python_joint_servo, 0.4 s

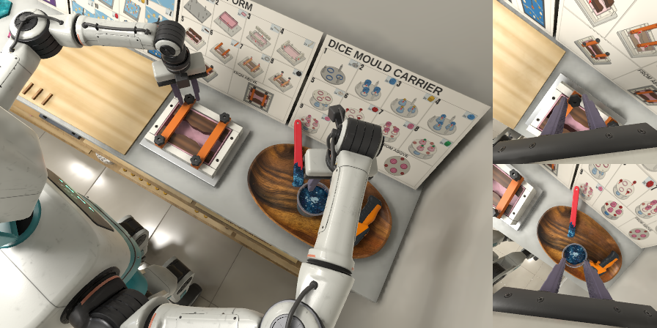R joints 129 47 -127 77 -64 90 -17, 514 -363 212, 0 0 -100, 63 -78 0, 45. L joints 92 22 -91 78 92 -90 111, 528 99 82, 0 0 -100, 81 -58 0, 38. Torso joints 385. Base. Camera 238 -361 962, 25 21 -94, 64 -77 0
right.servo_j([2.255, 0.823, -2.211, 1.352, -1.119, 1.578, -0.294])
right.gripper.move(0.045)
left.servo_j([1.606, 0.382, -1.587, 1.370, 1.599, -1.574, 1.935])
left.gripper.move(0.038)
torso.move(0.385)
base.move(0.000, 0.000, 0.000)

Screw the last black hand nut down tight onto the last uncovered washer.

right.servo_j([2.261, 0.819, -2.208, 1.343, -1.115, 1.590, -0.298])
left.servo_j([1.629, 0.381, -1.603, 1.363, 1.626, -1.571, 2.500])
left.gripper.move(0.000)
torso.move(0.379)
